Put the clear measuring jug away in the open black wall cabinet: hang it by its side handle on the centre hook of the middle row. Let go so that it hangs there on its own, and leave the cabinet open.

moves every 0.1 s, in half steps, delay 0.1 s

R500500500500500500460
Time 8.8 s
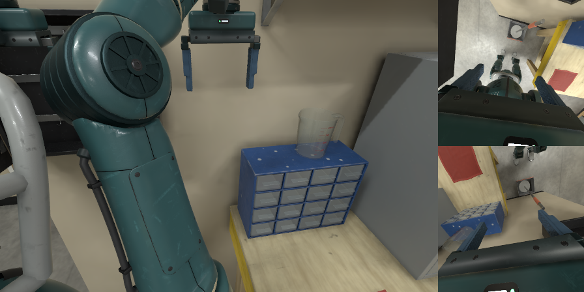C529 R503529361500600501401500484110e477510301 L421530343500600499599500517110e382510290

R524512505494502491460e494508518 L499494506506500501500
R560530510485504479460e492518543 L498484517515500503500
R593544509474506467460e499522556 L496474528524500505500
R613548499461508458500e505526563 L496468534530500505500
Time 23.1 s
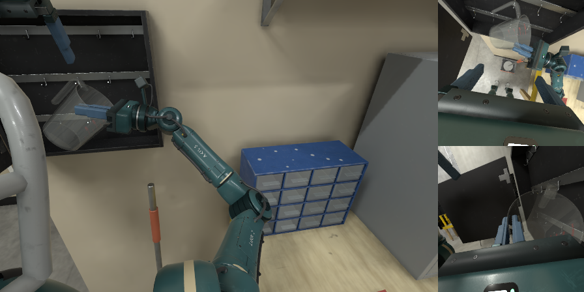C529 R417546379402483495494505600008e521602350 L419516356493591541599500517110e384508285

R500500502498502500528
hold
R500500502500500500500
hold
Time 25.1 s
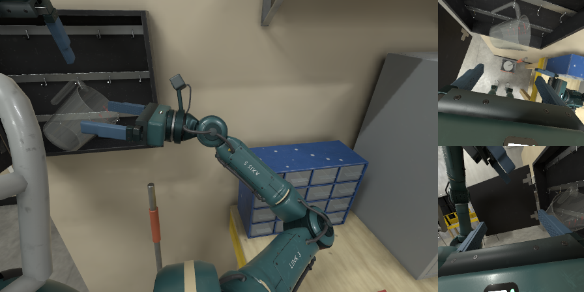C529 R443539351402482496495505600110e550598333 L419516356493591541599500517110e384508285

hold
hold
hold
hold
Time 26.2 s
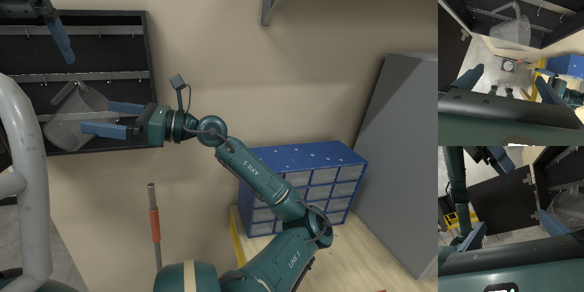C529 R443539351402482496495505600110e550598334 L419516356493591541599500517110e384508285

done
